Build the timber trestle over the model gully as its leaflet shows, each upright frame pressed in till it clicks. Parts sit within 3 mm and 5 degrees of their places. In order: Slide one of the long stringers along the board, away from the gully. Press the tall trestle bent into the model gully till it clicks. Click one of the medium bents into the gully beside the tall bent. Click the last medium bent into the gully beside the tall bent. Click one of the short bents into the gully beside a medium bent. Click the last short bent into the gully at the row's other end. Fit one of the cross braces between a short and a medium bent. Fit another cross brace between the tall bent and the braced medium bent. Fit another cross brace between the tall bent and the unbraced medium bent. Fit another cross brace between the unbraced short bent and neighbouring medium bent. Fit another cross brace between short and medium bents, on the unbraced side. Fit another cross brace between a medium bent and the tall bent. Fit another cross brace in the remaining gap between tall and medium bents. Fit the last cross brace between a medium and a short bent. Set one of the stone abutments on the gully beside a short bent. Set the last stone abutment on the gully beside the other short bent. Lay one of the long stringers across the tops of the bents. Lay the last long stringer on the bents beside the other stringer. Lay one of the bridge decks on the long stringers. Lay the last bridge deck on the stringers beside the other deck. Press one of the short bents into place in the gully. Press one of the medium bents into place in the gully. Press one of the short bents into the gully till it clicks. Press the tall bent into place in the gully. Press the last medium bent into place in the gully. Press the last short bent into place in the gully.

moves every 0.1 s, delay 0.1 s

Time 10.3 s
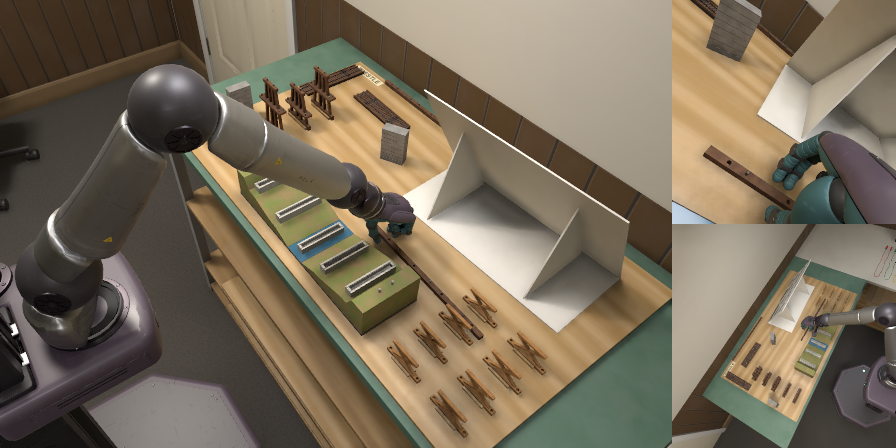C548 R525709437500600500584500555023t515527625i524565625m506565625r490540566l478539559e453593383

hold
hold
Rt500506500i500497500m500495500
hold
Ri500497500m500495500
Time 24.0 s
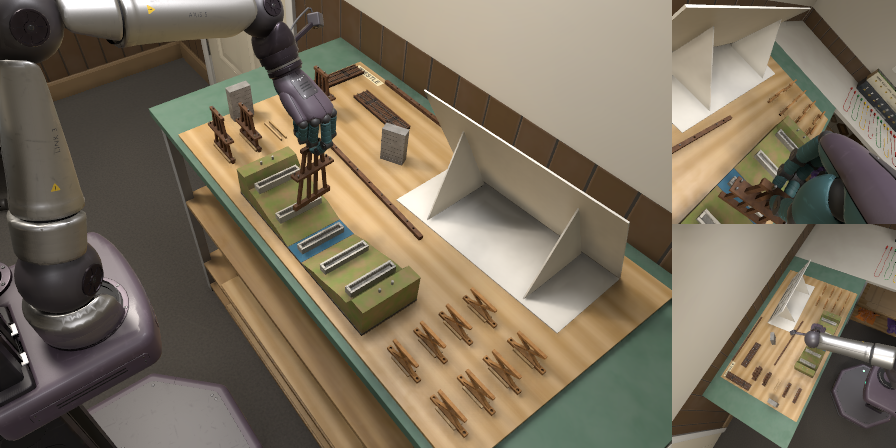C548 R491659444494600502570506429003t515539624i521557624m504556622r490540566l479539560e406580408

R508528473499510500500
R505526482
R503519490
hold
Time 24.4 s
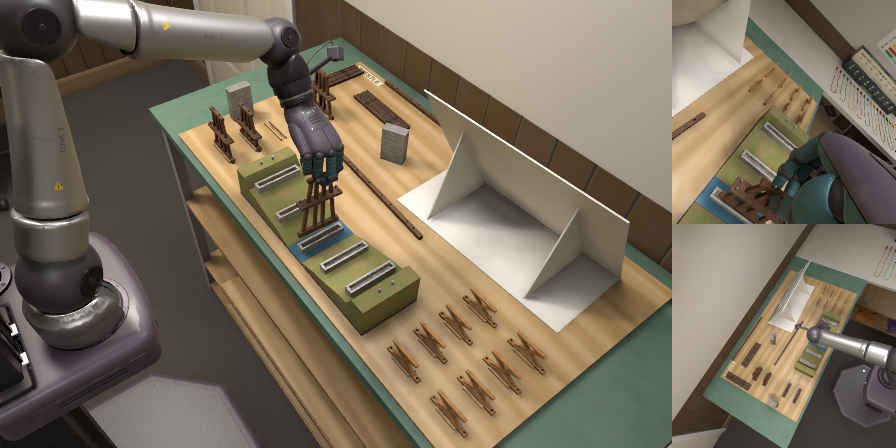C548 R494668436493600501561505421003t515539624i521557624m504556622r490540566l479539560e408581411

hold
hold
hold
R500501499
R500502500500499499500
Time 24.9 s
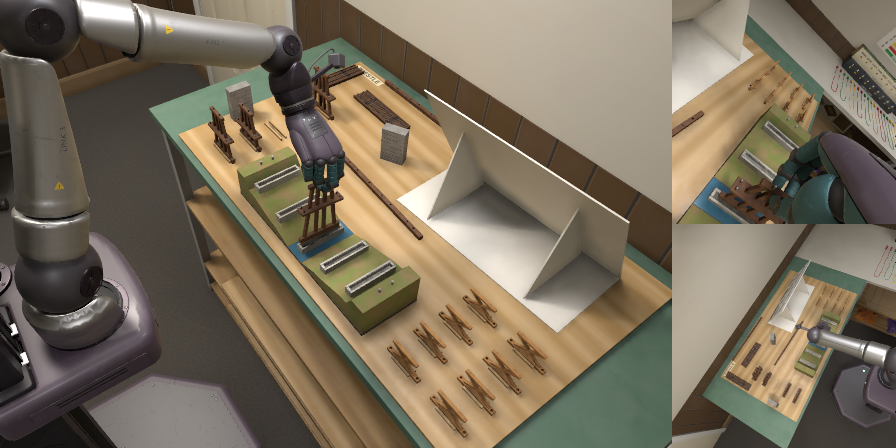C548 R494670435494600501561505421003t515539624i521557624m504556622r490540566l479539560e409582412

R500503500
R499504499
R500504499
R500505499
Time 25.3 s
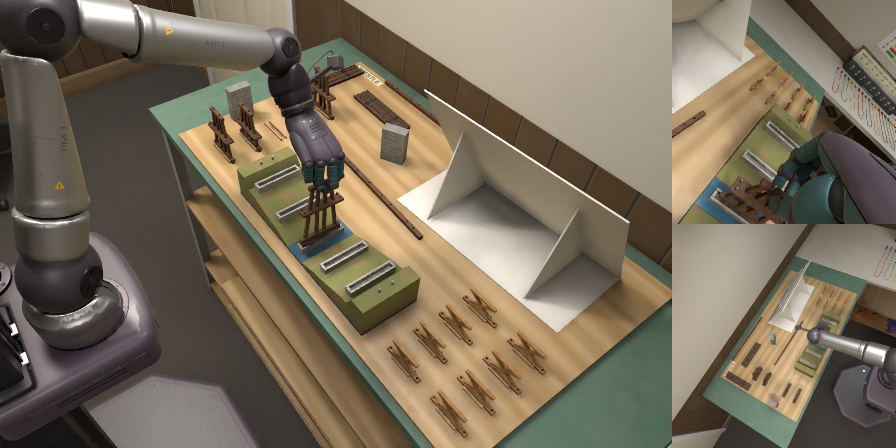C548 R494671435494600501561504421003t515539624i521557624m504556622r490540566l479539560e409582413

R502504500
R503503501
R501502500502500499500
R498502497503500497500
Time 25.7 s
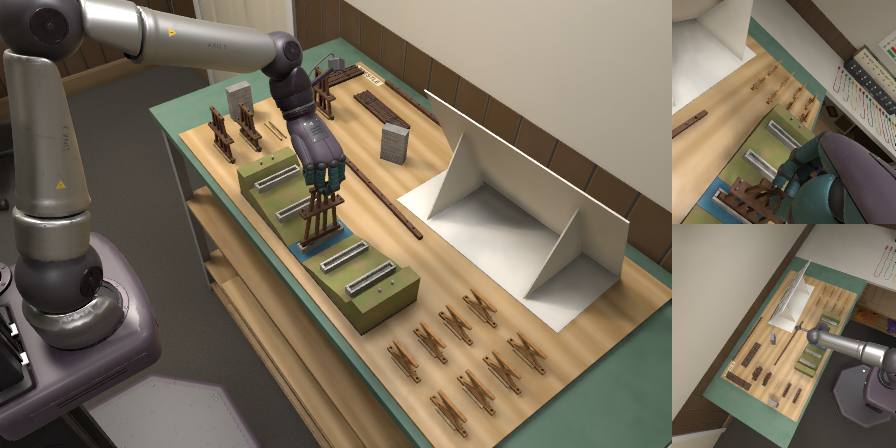C548 R495672436494600501561504421003t515539624i521557624m504556622r490540566l479539560e409582414

R494502495504500496500
R493501494503500495500
R495501495
R497501497501500498500
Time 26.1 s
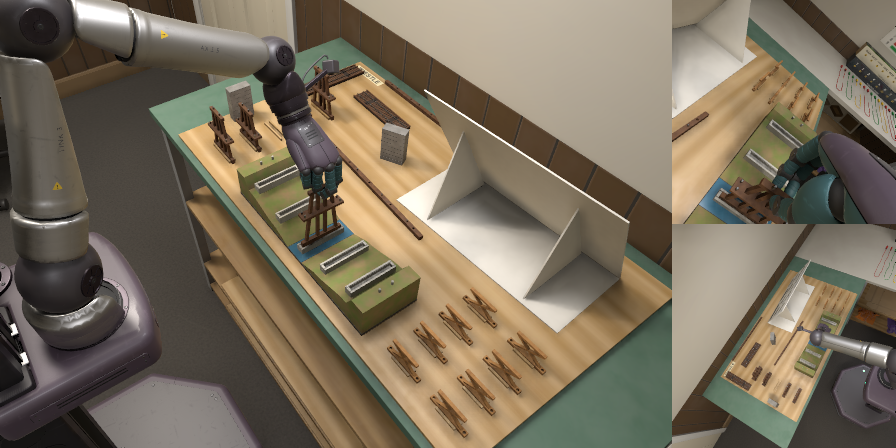C548 R494673435498600504561504421003t515539624i521557624m504556622r490540566l479539560e408581411

R499500498
hold
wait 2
R499501498
R499503498
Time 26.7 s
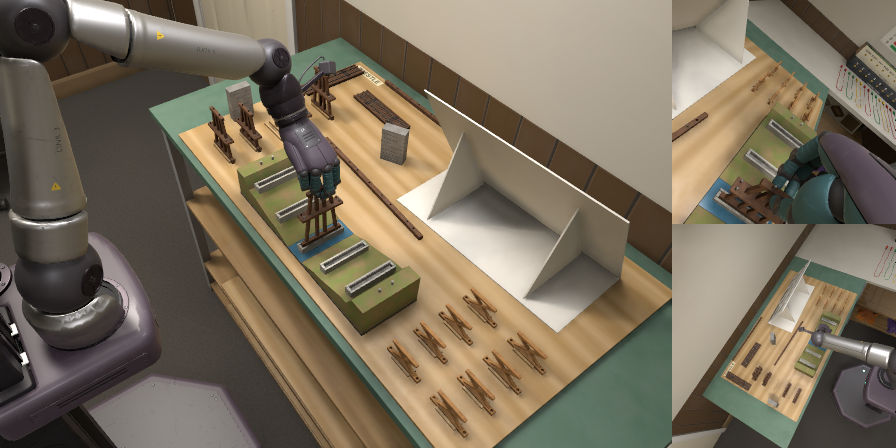C548 R493673435500600505562504421003t515539624i521557624m504556622r490540566l479539560e407581410

R499506498
R499507498
hold
hold
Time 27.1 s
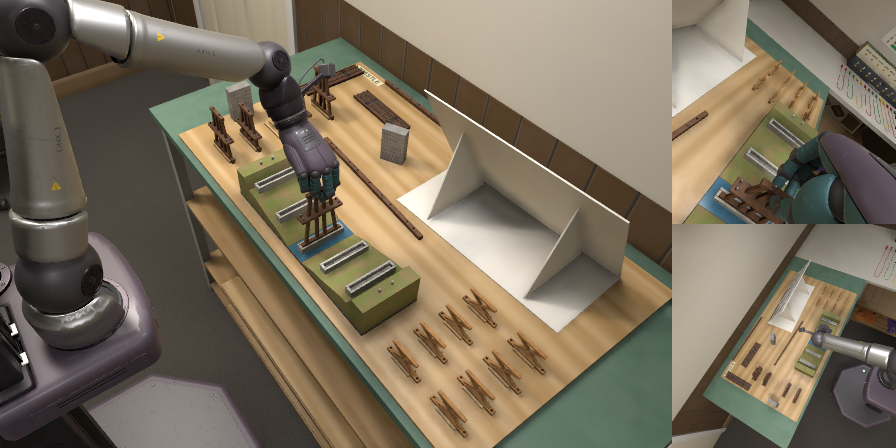C548 R493675435500600505562504421003t515539624i521557624m504556622r490540566l479539560e407581411

hold
Rt500510496i500496498m500496498
Rt500504499i500499500m500499500
Rt500499500i500501500m500501500
R499501499t500497500i500503500m500503500
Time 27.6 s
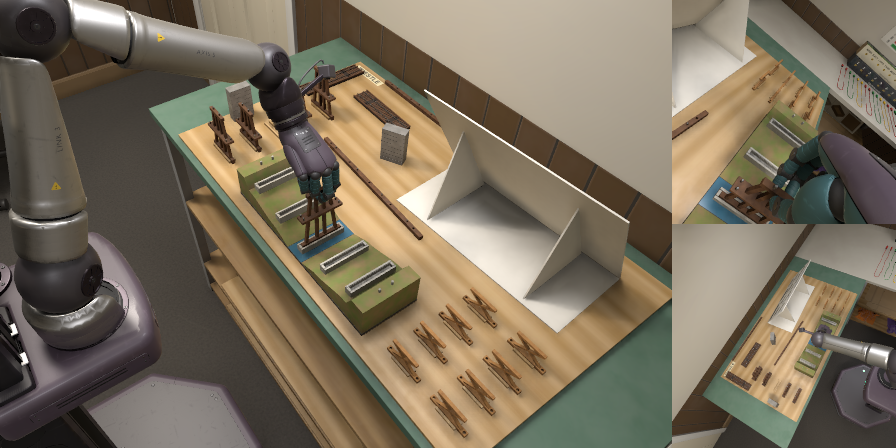C548 R493675435500600505562504421005t515538624i521558624m504556622r490540566l479539560e407581411

R499489500t500495500i500505500m500505500
R497477502t500490500i501508501m501509502
R491466509500498500500t500493500i501505501m502507503
R483463517500493500500i502502501m502502503
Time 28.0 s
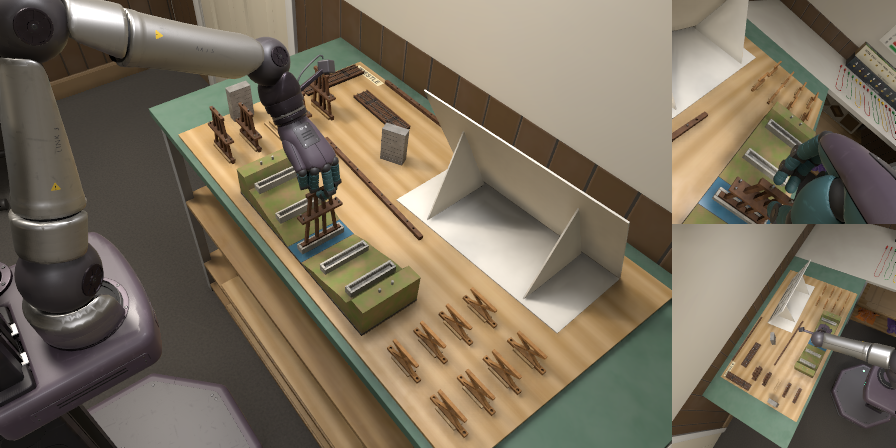C548 R492672435500600505562504421019t515530624i522565624m504564623r490540566l479539560e406580410

R475470528500483499500m501500502
R469480535500474499500
R462493543500468499500
R457501548500465499500
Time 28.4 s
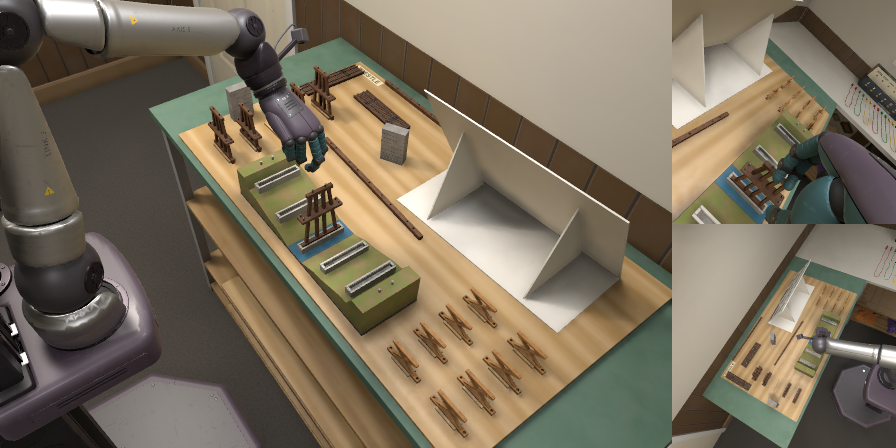C548 R484663445500600505576503435022t515528624i524565625m506565626r490540566l479539560e402577403

R453507552500464499500
R452509554500464499500
R452510554500465499500
R452509554500465499500
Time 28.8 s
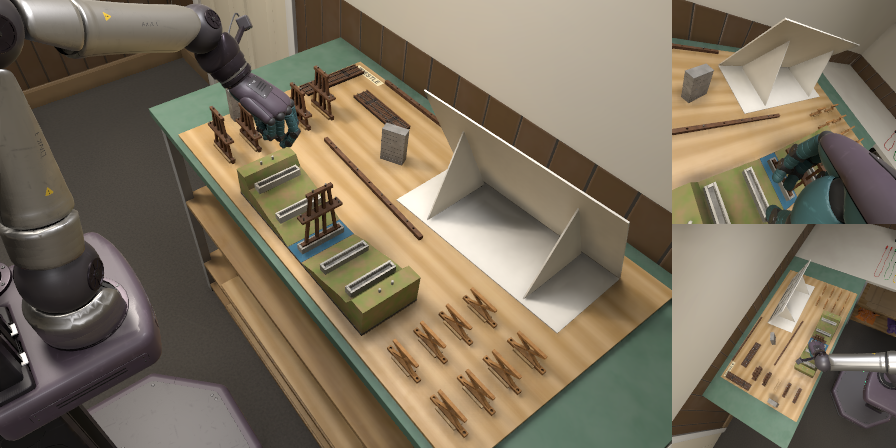C548 R470665462499600504595502469022t515528624i524565625m506565626r490540566l479539560e399576398

R452510554499465499500i500501500
R452510554499465499500
R452510554499465499500
R452510554500465499500
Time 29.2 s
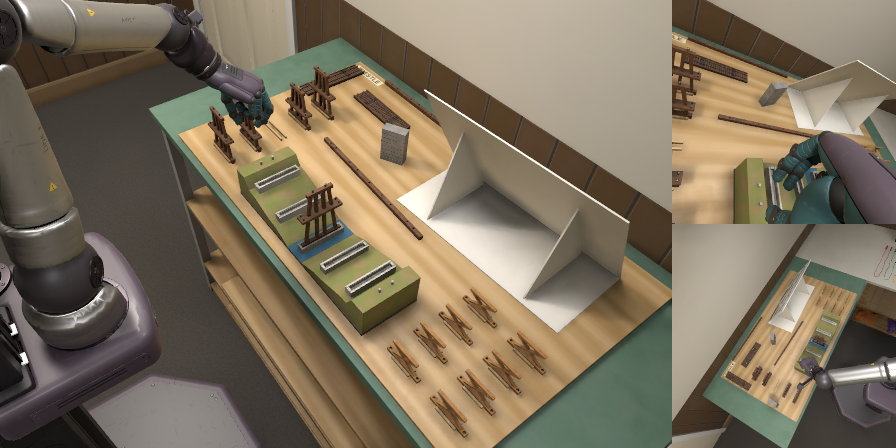C548 R455668480499600502600501508023t515528624i524566625m506565626r490540566l479539560e397577400

R452509554500465499500
R454510551500466499500
R463512542500473499500
R473514530500480500500
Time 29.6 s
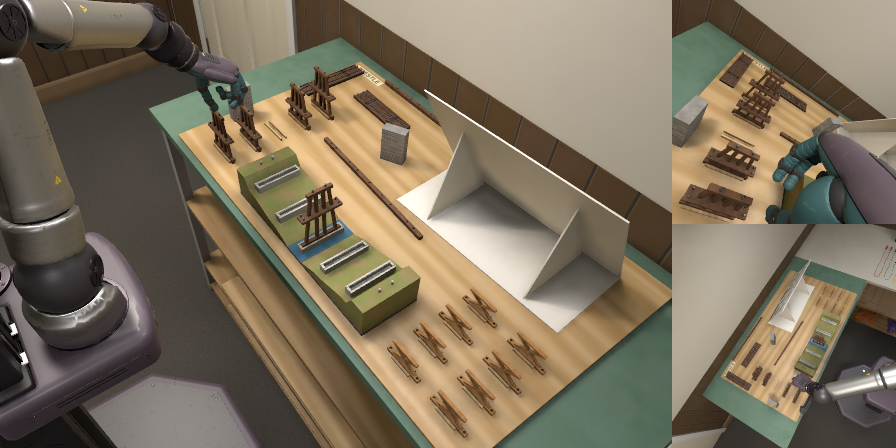C548 R439672498500600501589500546023t515528624i524566625m506565626r490540566l479539560e396578405

R485511517
R493506507
R498501501501498500500
R499500499
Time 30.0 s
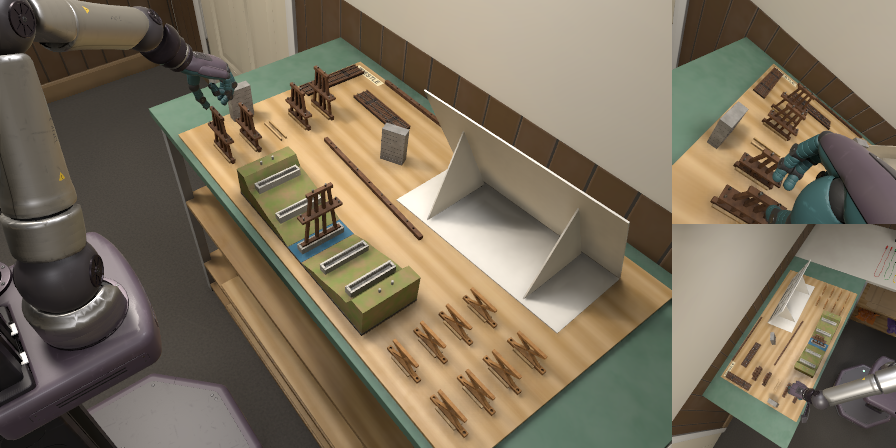C548 R434675504500600500582500557023t515528624i524566625m506565626r490540566l479539560e396580410

hold
R500499499500500500500
hold
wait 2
R500507499
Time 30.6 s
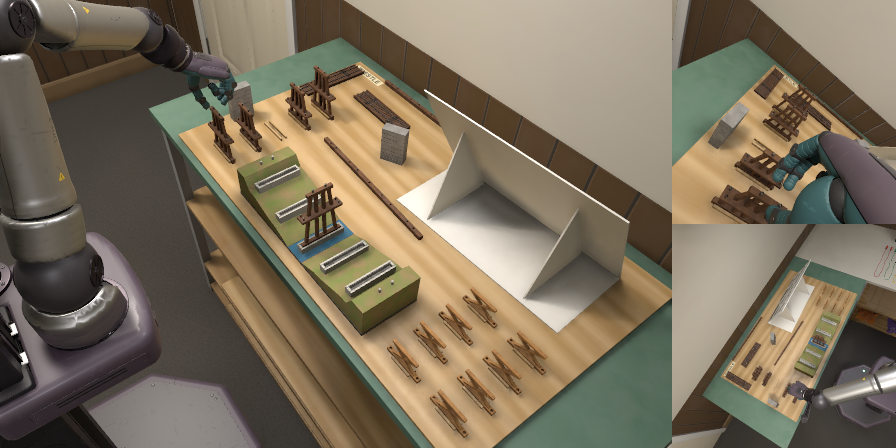C548 R434675504500600500582500557023t515528624i524566625m506565626r490540566l479539560e396580410

R500514499499500500500
R500519498
R499518498
R499512498
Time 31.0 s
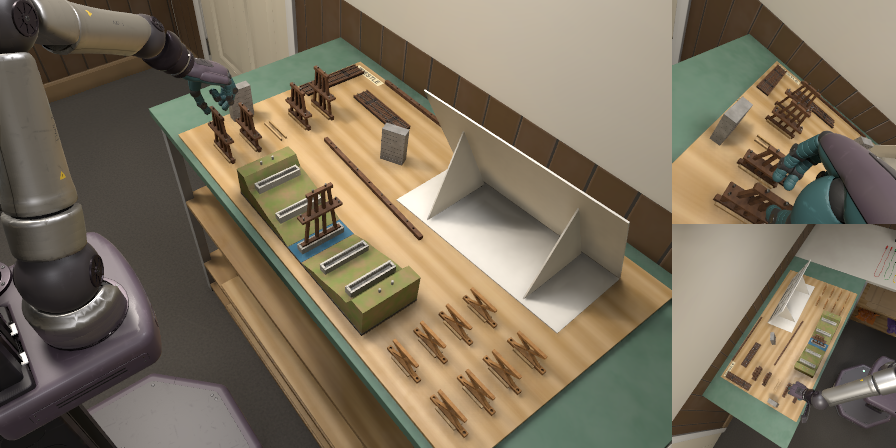C548 R434680504500600499582500557023t515528624i524566625m506565626r490540566l479539560e396581412

hold
hold
R500500499
hold
hold
